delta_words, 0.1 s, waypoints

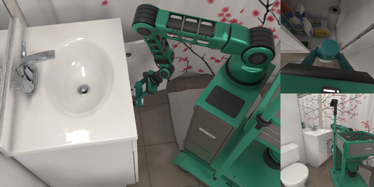R -27 1402 847, -59 81 -1, -1 0 100, 75. Camera 1821, 0 86 52, 100 0 0

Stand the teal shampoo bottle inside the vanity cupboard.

R left 27 down 45 near 4 cw 1 close 9
